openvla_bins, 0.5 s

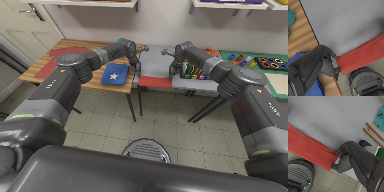R 190 -126 698, -11 88 45, 13 -44 89, 18, tips 15 23 124, 15 71 125, 7 43 73, -10 41 65, -21 39 59. L -32 -154 719, 16 90 41, -12 43 -89, 18, tips 15 -24 124, 15 -70 125, 7 -44 74, -10 -40 65, -21 -39 59. Base. Head 8 54. Camera 556, -1 -53 -85

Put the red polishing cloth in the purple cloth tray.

130 111 124 153 128 129 49 128 128 128 128 127 128 128 129 129 128 128 128 128 128 128 130 112 124 153 130 127 48 128 128 128 128 128 128 128 128 128 128 128 128 128 128 129 128 128 128 128 128
